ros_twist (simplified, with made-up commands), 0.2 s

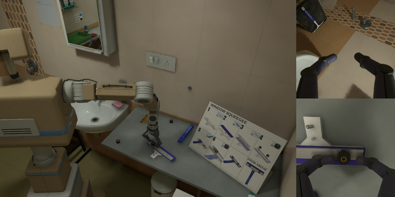R 116 -626 25, 0 0 -100, 74 67 0, 38, tips 0 -28 130, 0 27 131. L 452 285 270, 86 9 -51, 42 46 78, 35, tips 0 26 146, 0 -25 146. Base. Camera -891 -566 1076, 82 -3 -57, -4 -100 -1

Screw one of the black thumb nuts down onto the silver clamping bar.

right_twist: {linear: {x: -0.004, y: 0.009, z: 0.003}, angular: {x: 0.01, y: -0.04, z: 1.99}}
right_gripper: {position: 0.038}
right_thumb: {thumb_x: 0.000, thumb_y: 0.000, thumb_z: 0.000}
right_index: {index_x: 0.000, index_y: 0.000, index_z: 0.000}
left_twist: {linear: {x: 0.000, y: 0.000, z: 0.000}, angular: {x: 0.00, y: 0.00, z: 0.00}}
left_gripper: {position: 0.035}
left_thumb: {thumb_x: 0.000, thumb_y: 0.000, thumb_z: 0.000}
left_index: {index_x: 0.000, index_y: 0.000, index_z: 0.000}
cmd_vel: {linear: {x: 0.000, y: 0.000}, angular: {z: 0.00}}
